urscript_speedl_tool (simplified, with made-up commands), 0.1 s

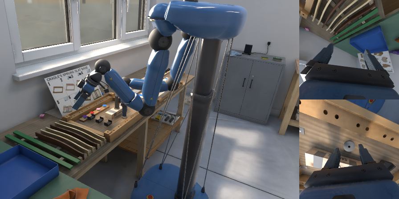R -122 759 1427, 0 100 0, 3 0 -100, 58. L -327 509 1031, -57 82 -12, 21 0 -98, 94. Base. Camera 790, 3 41 91, 100 -7 0

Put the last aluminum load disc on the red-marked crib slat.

right: speedl(in_tool([-0.002, 0.000, 0.074, 0.00, 0.00, 0.00]), a=5)
right: rq_move(98)
left: speedl(in_tool([0.000, 0.000, 0.000, 0.00, 0.00, 0.00]), a=5)
left: rq_move(0)
set_base([0.000, 0.000, 0.00])
